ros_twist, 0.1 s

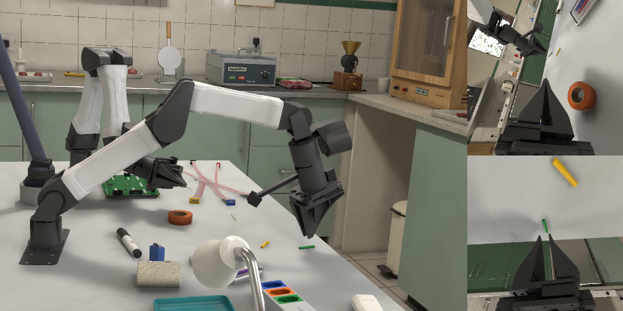R 593 -296 838, 35 8 -93, -31 95 -4, 15. L 333 -137 891, 82 -56 -16, -25 -10 -96, 2. Camera 262 -1534 1277, 13 97 -22, 99 -12 6

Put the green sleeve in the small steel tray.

right_twist: {linear: {x: -0.002, y: 0.000, z: -0.051}, angular: {x: 0.00, y: 0.00, z: 0.00}}
right_gripper: {position: 0.015}
left_twist: {linear: {x: 0.000, y: 0.000, z: 0.000}, angular: {x: 0.00, y: 0.00, z: 0.00}}
left_gripper: {position: 0.000}
